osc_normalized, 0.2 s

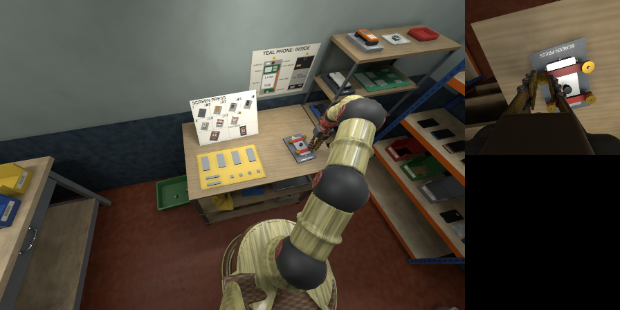R 625 -402 64, 0 0 -100, 4 100 0, 24. Base. Camera 49 177 967, 53 -6 -85, -11 -99 0

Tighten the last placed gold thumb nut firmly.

[-0.002, 0.004, 0.001, 0.003, 0.009, -0.022, 0.77, 0.000, 0.000, 0.000]
